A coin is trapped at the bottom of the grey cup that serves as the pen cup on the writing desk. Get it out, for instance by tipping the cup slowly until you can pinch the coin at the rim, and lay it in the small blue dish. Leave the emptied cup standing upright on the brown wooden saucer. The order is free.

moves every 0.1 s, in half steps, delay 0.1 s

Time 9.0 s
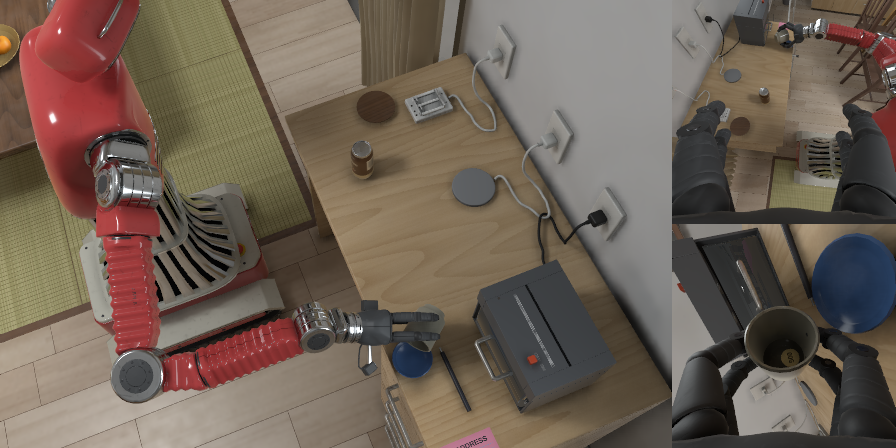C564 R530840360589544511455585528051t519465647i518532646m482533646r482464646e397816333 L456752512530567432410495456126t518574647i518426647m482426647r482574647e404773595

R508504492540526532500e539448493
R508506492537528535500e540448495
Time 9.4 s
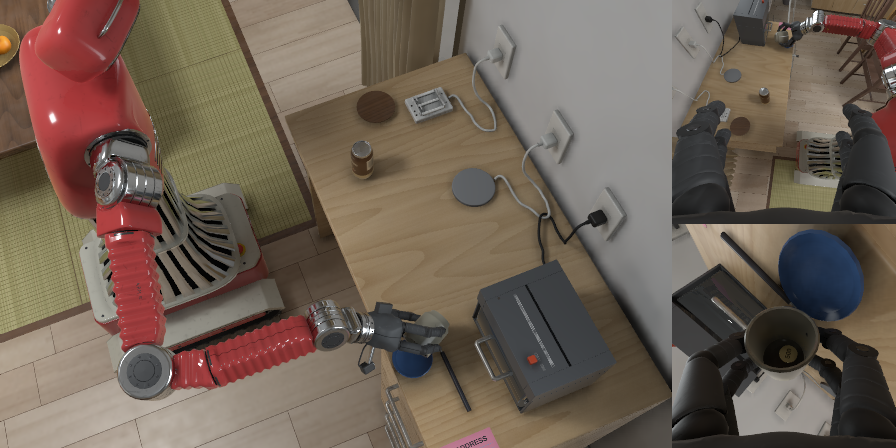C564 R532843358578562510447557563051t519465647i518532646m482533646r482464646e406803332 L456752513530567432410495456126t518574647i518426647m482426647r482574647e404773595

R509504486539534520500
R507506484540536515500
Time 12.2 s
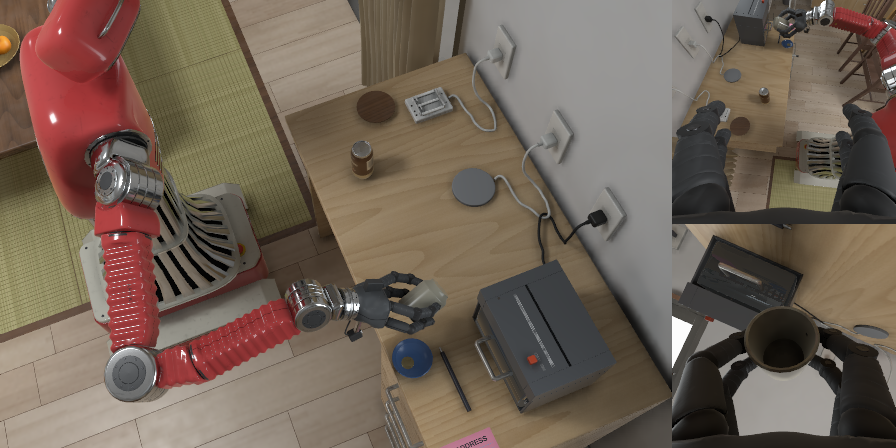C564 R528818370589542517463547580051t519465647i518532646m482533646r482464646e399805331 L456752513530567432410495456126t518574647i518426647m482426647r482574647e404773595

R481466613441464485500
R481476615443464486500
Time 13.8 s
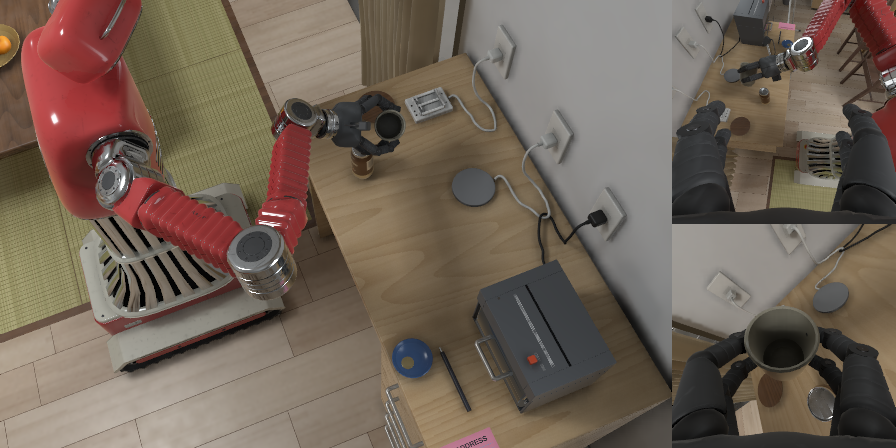C564 R515814470579554529500547412051t519465647i518532646m482533646r482464646e462764374 L456752512530567432410495456126t518574647i518426647m482426647r482574647e405773595

R480522616443464486500e542444644
R481530611448468487500
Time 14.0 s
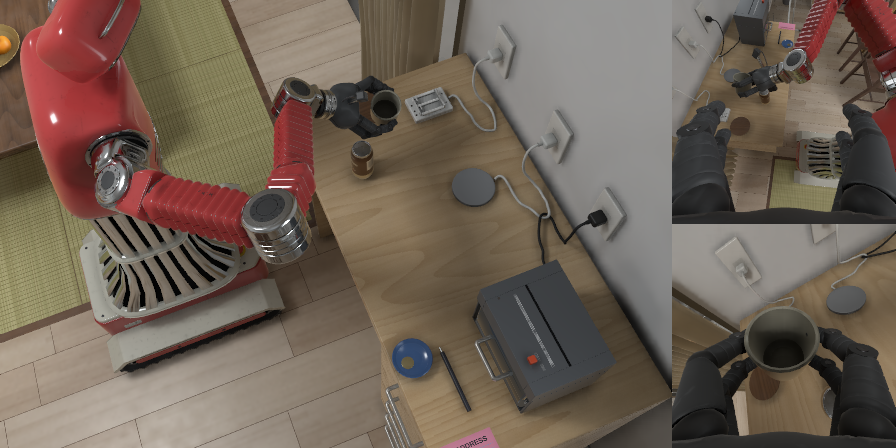C564 R513817483578556527514527405051t519465647i518532646m482533646r482464646e467757389 L456752513530567432410495456126t518574647i518426647m482426647r482574647e404773595

R480540607454472488500
R482556601470480493500
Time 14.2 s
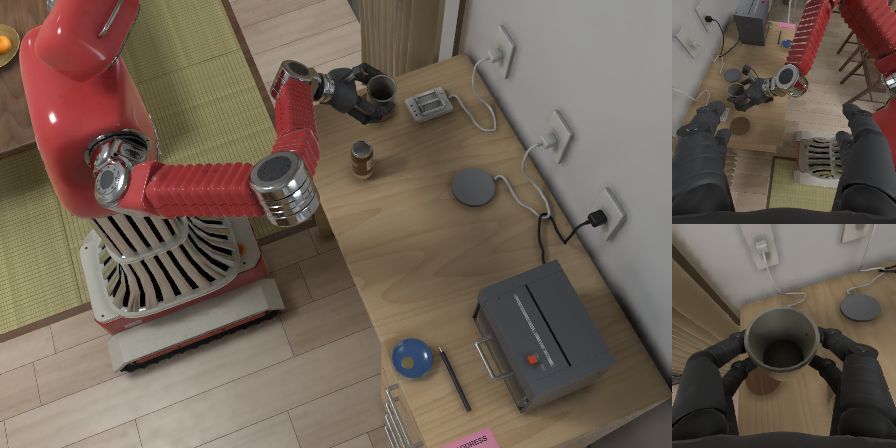C564 R512820491578558525522513403051t519465647i518532646m482533646r482464646e469756396 L456752513530567432410495456126t518574647i518426647m482426647r482574647e404773595

R484568584485490495500e517528609
R488574556e513536583
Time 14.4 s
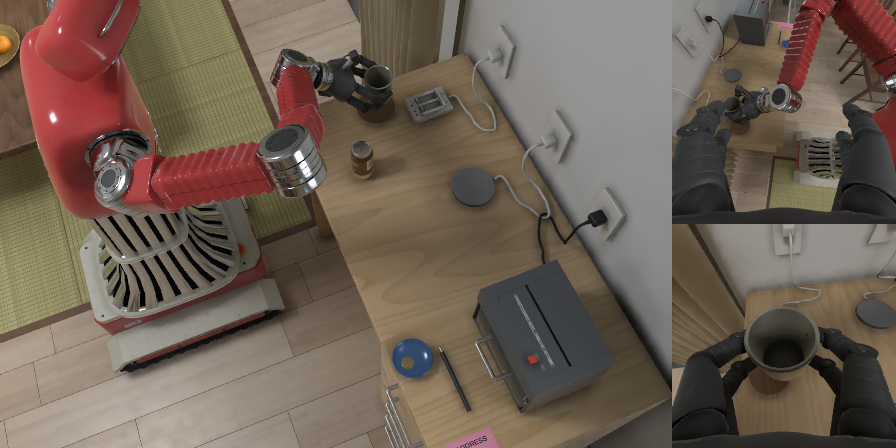C564 R510829503577559524528502404051t519465647i518532646m482533646r482464646e472758416 L456752513530567432410495456126t518574647i518426647m482426647r482574647e404773595

R492566528500498498500e511538547
R494550512
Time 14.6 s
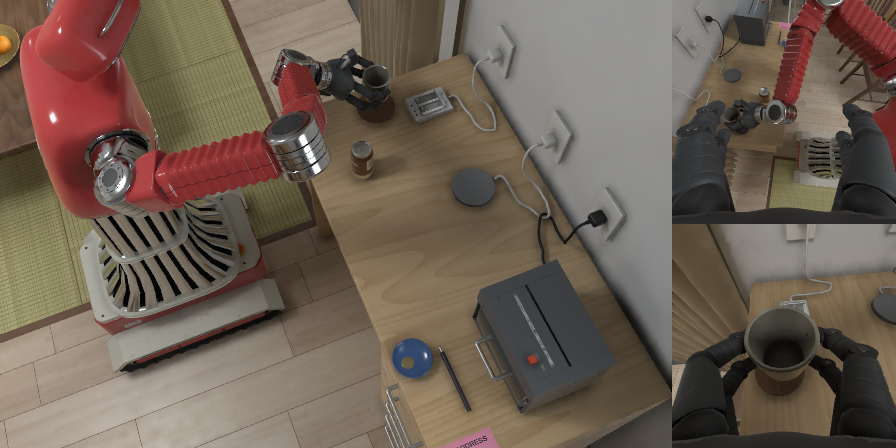C564 R510836507578558524529501404051t519465647i518532646m482533646r482464646e474762421 L456752513530567432410495456126t518574647i518426647m482426647r482574647e404773595

R499530502
R498510500
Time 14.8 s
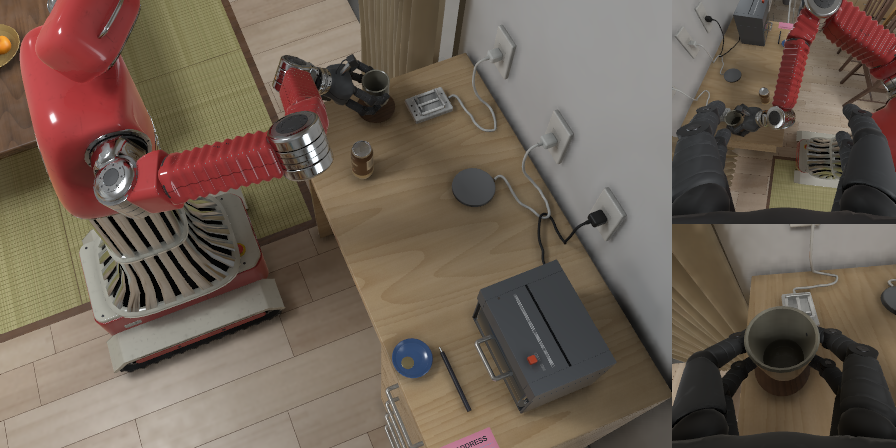C564 R510840508578558524529501404051t519465647i518532646m482533646r482464646e474765423 L456752513530567432410495456126t518574647i518426647m482426647r482574647e404773595

hold
hold
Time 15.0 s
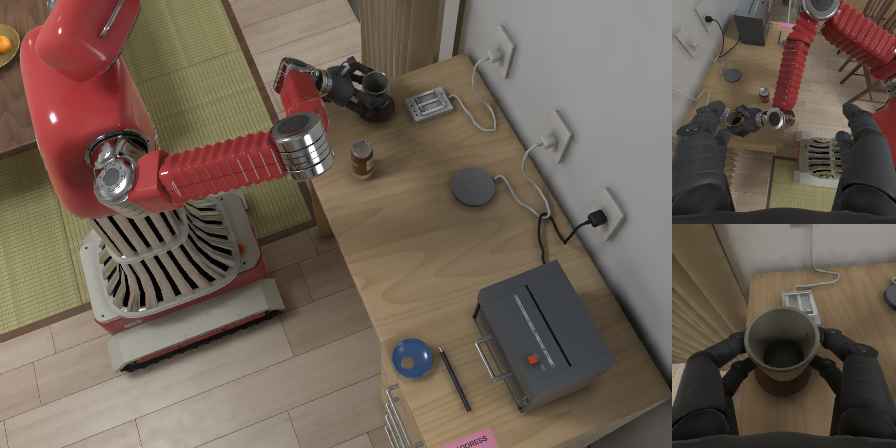C564 R510841508578558525529502404051t519465647i518532646m482533646r482464646e474765423 L456752513530567432410495456126t518574647i518426647m482426647r482574647e404773595

hold
R498504500
R499512502499500502500
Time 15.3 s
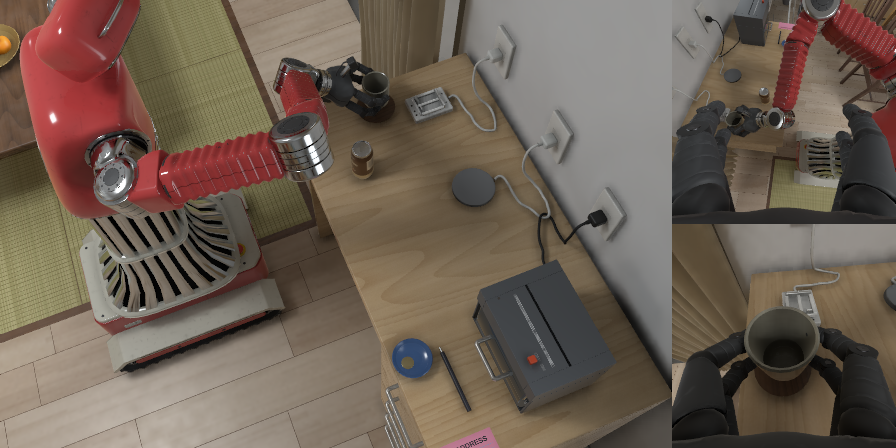C564 R510841508578558525529502404051t519465647i518532646m482533646r482464646e474765423 L456752513530567432410495456126t518574647i518426647m482426647r482574647e404773595

R499518502
R499518502
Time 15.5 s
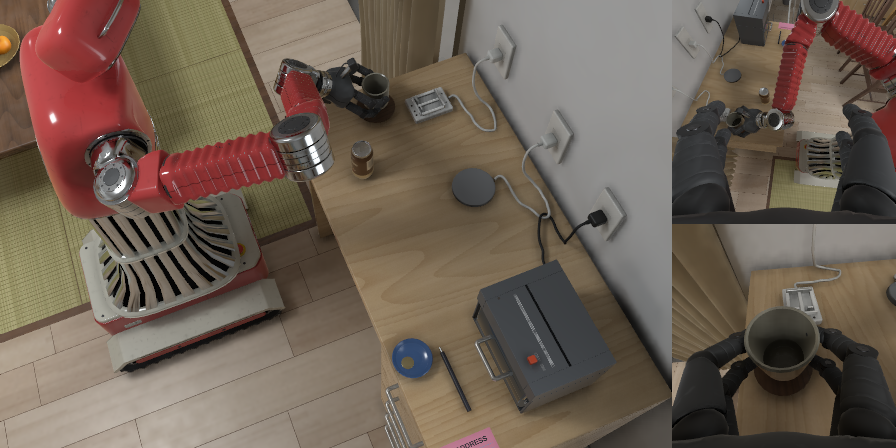C564 R510843508577559524529501404051t519465647i518532646m482533646r482464646e475766423 L456752513530567432410495456126t518574647i518426647m482426647r482574647e404773595

R498514500
R500508500
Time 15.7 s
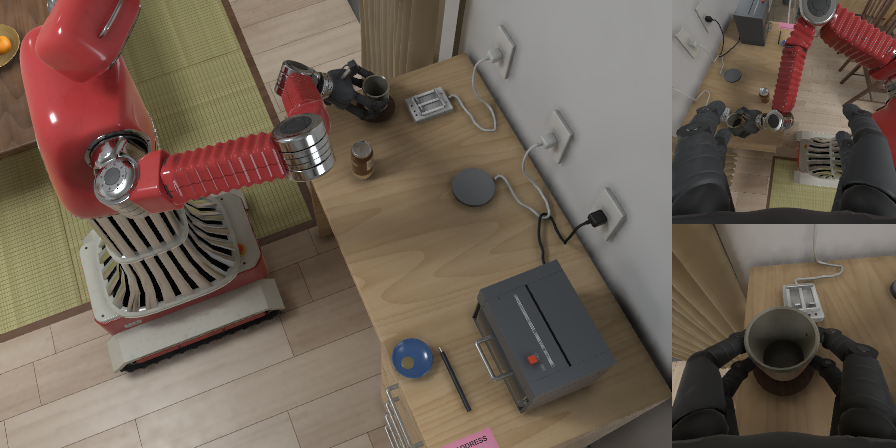C564 R510846508577559524529501404051t519465647i518532646m482533646r482464646e475768424 L456752513530567432410495456126t518574647i518426647m482426647r482574647e404773595

R500502500
hold
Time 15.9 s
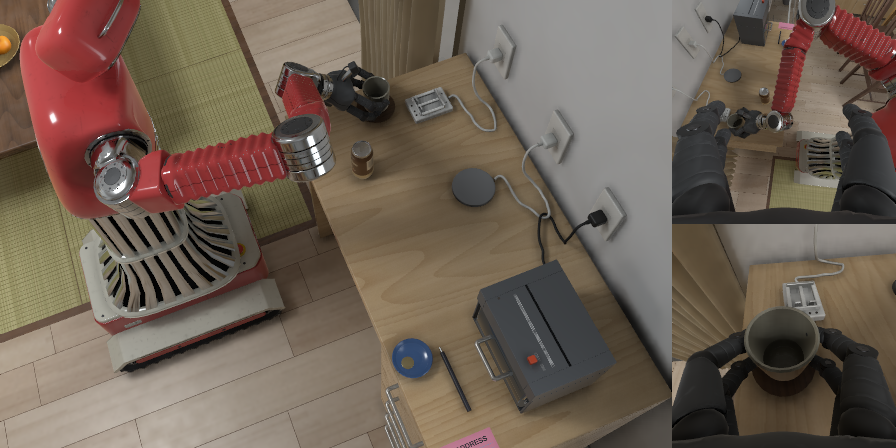C564 R510846508577559524529501404051t519465647i518532646m482533646r482464646e475769424 L456752513530567432410495456126t518574647i518426647m482426647r482574647e404773595

hold
Rt500506499i500491499m500491499r500509499
Rt500501500i500499500m500499500r500501500
Rt500499500i500501500m500501500r500499500
hold
Rt500499500i500501500m500501500r500499500
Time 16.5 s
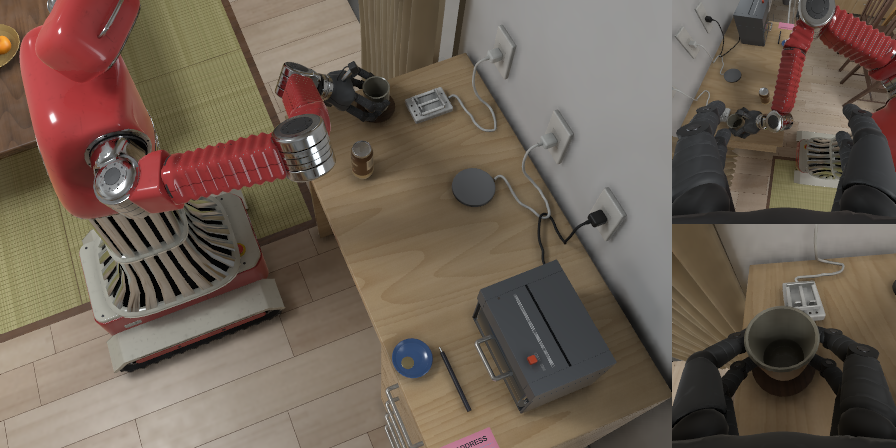C564 R510846508577559524529501404056t519463647i518534646m482536647r482461646e475769424 L456752513530567432410495456126t518574647i518426647m482426647r482574647e404773595

Rt500499500r500499500
Rt500495500i500505500m500505500r500495500
Rt500493500i500509500m500508500r500493500
Rt500495500r500495500
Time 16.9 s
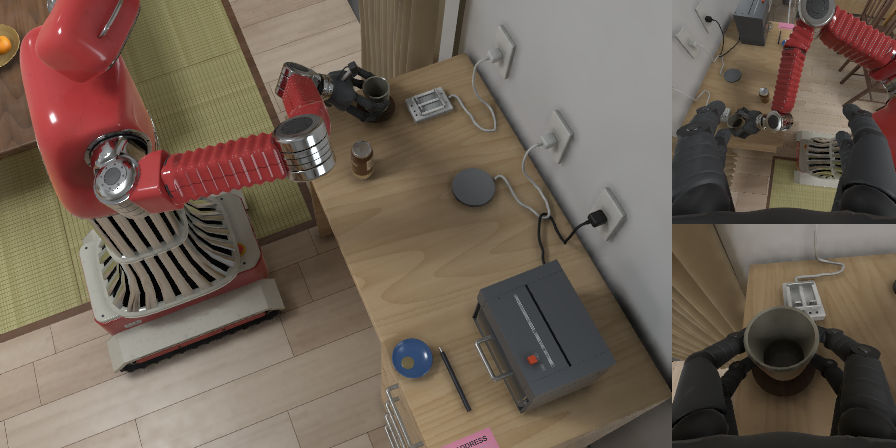C564 R510846508577559524529501404058t519461647i518535646m482537647r482460646e475769424 L456752513530567432410495456126t518574647i518426647m482426647r482574647e404773595

Rt500498500m500504500r500498500
Rr500501500
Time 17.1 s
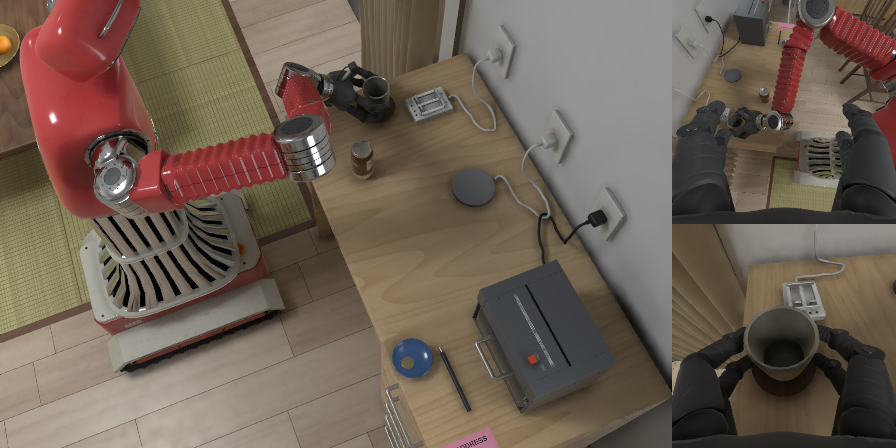C564 R510846508577559524529501404070t519456647i518542647m482543647r482456646e475769424 L456752513530567432410495456126t518574647i518426647m482426647r482574647e404773595

Rr500501500
R496492499t500497500i500504500m500504500r500497500
R489482496t500493500i500507500m500507500r500493500
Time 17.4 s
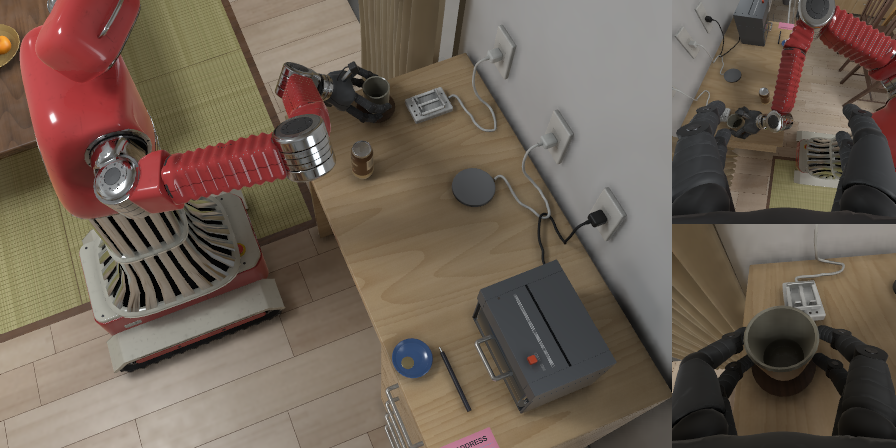C564 R510846508577559524529501404071t519456647i518543646m482543647r482456646e475769424 L456752513530567432410495456126t518574647i518426647m482426647r482574647e404773595

R482460494t500490500i500510500m500510500r500490500
R478434493t500489500i500511500m500511500r500489500e489456486 Le500502500
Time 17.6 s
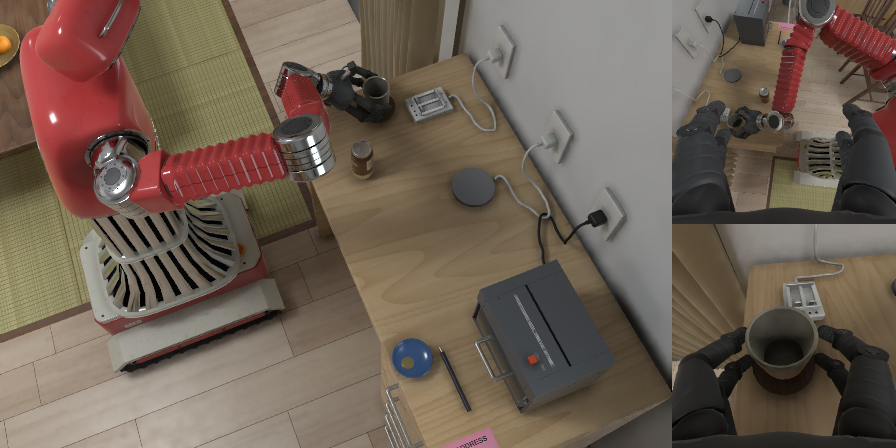C564 R509844508577559524529501404080t519452647i518548647m482548647r482452647e475767423 L456752513530567432410495456126t518574647i518426647m482426647r482574647e404773595

R478408493t500490500i500511500m500511500r500489500e483438481
R478392493r500493500e478430476
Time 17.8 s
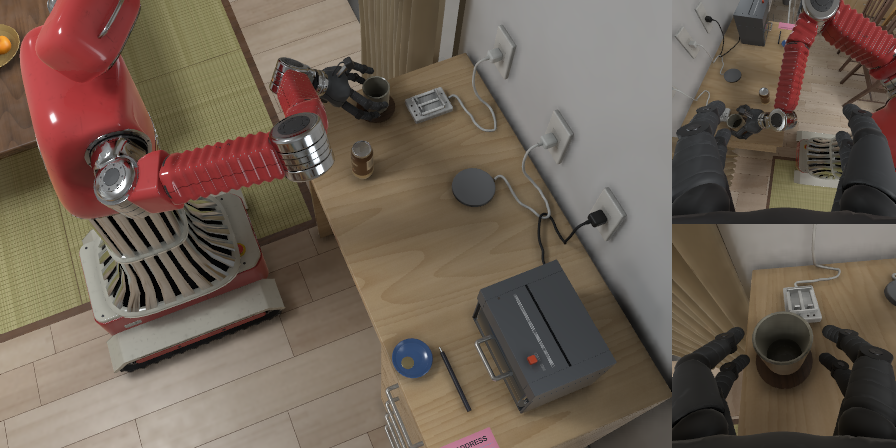C564 R506837507577559524529501404094t519444647i518555647m482555647r482445647e473760421 L456752513530567432410495456126t518574647i518426647m482426647r482574647e404773595

R480388492
R484388493
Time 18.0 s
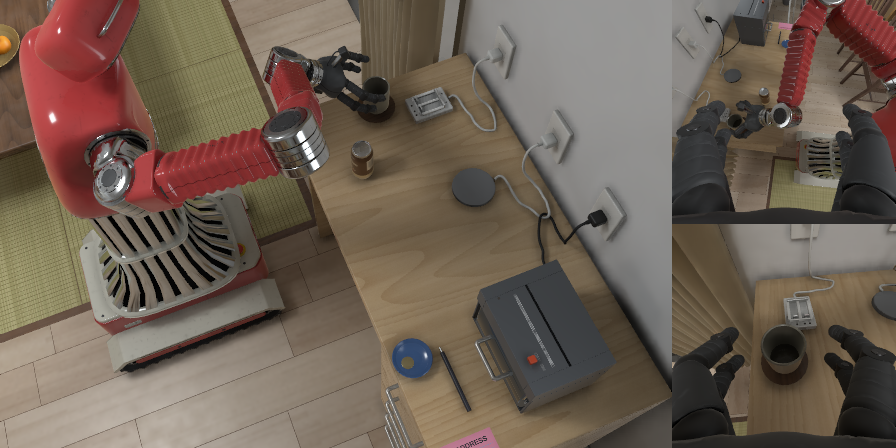C564 R504826507577559525530501404103t519440647i518560647m482560647r482440647e471753418 L456752513530567432410495456126t518574647i518426647m482426647r482574647e404773595

R489408496
R491438498
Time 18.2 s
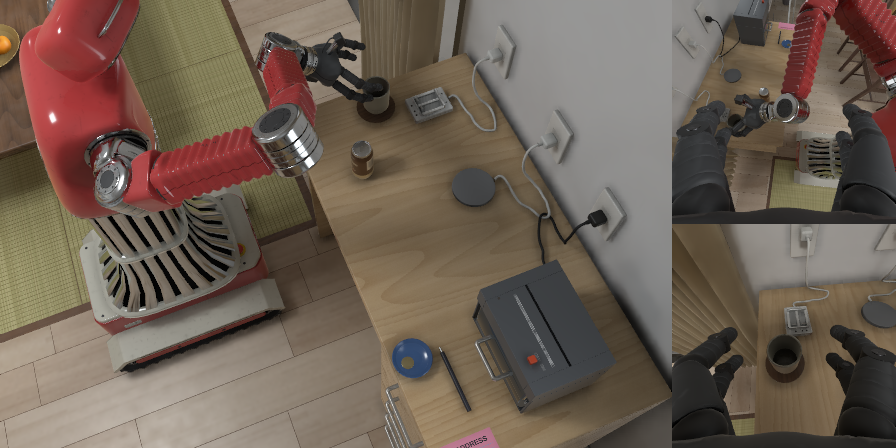C564 R503814506577559525529501404104t519440647i518560647m482560647r482440647e468748416 L456752512530567432410495456126t518574647i518426647m482426647r482574647e404773595

R496464499
hold
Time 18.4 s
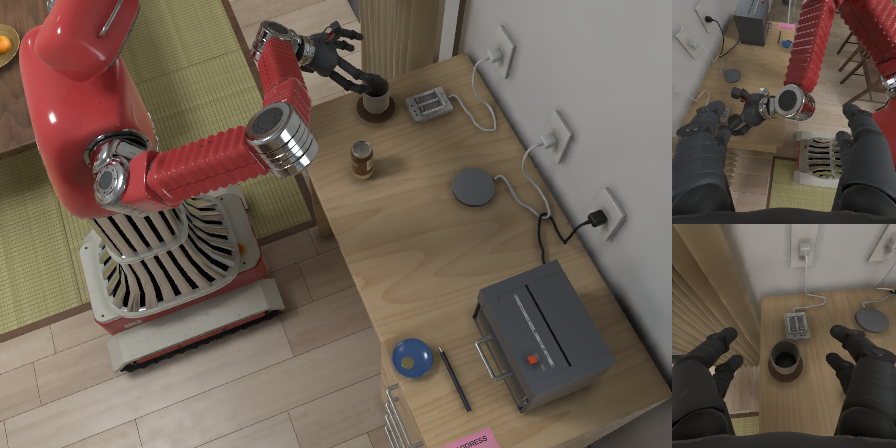C564 R502809506577559524529501404104t519440647i518560647m482560647r482440647e467747415 L456752513530567432410495456126t518574647i518426647m482426647r482574647e404773595

hold
hold
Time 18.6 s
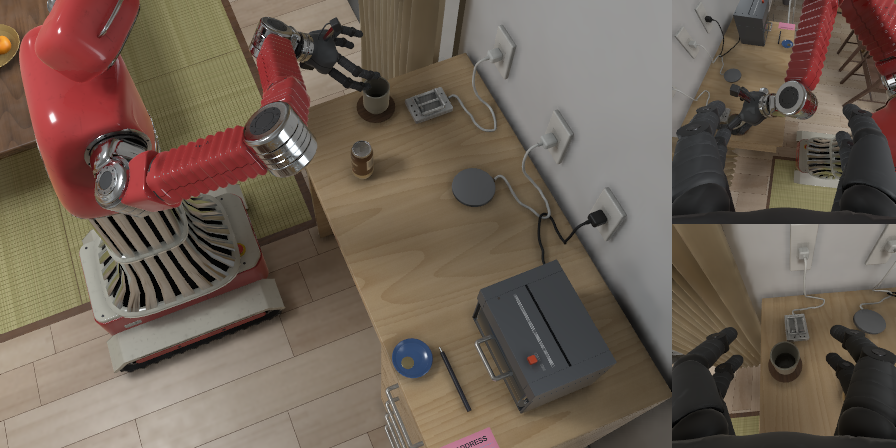C564 R502809506577559524529501404104t519440647i518560647m482560647r482440647e467747415 L456752513530567432410495456126t518574647i518426647m482426647r482574647e404773595

hold
hold
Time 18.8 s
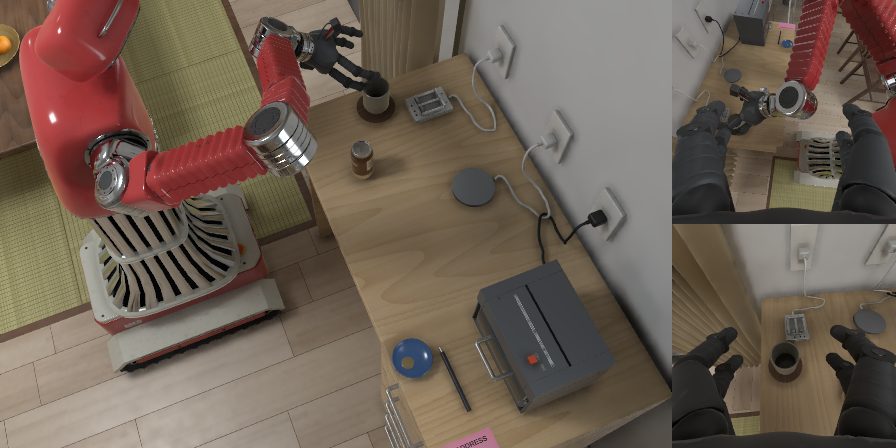C564 R502809506577559524529501404104t519440647i518560647m482560647r482440647e467747415 L456752513530567432410495456126t518574647i518426647m482426647r482574647e404773595

hold
hold
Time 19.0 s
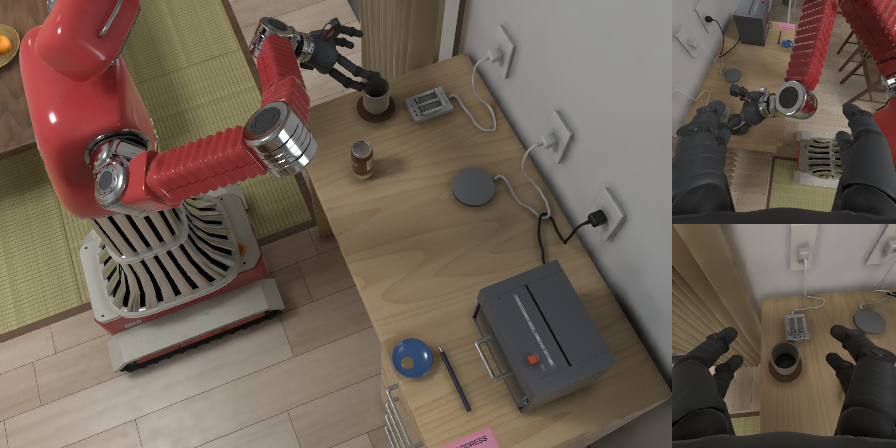C564 R502809506577559524529501404104t519440647i518560647m482560647r482440647e467747415 L456752513530567432410495456126t518574647i518426647m482426647r482574647e404773595

hold
hold
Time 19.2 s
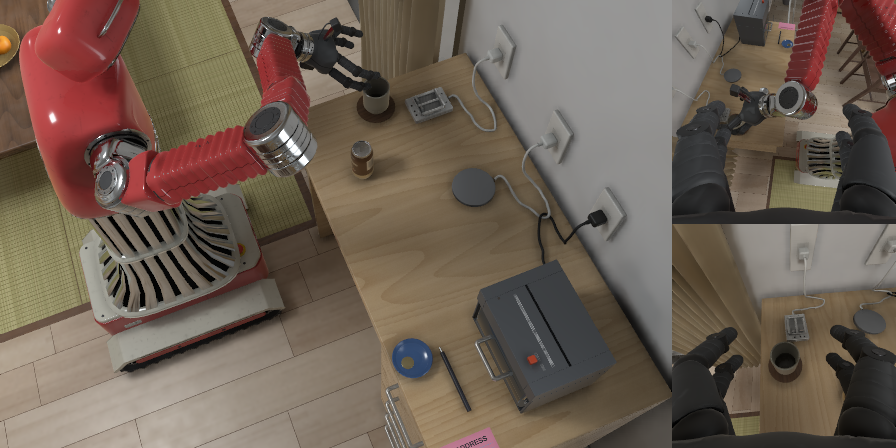C564 R502809506577559524529501404104t519440647i518560647m482560647r482440647e467747415 L456752513530567432410495456126t518574647i518426647m482426647r482574647e404773595

hold
hold
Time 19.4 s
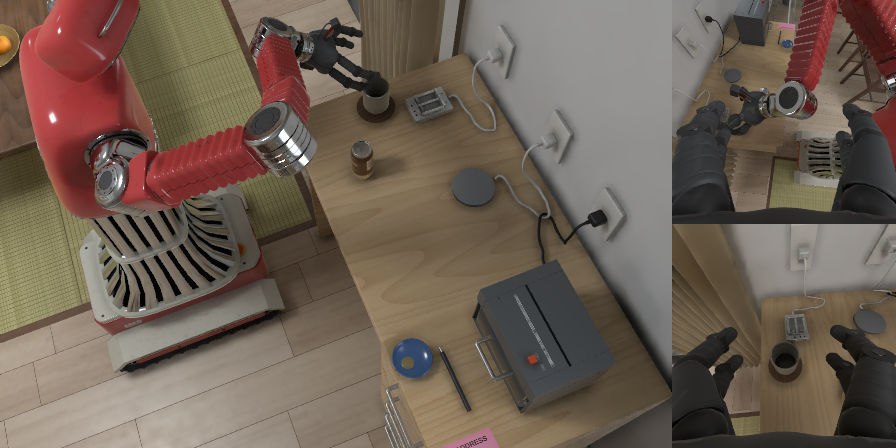C564 R502809506577559524529501404104t519440647i518560647m482560647r482440647e467747415 L456752513530567432410495456126t518574647i518426647m482426647r482574647e404773595

done
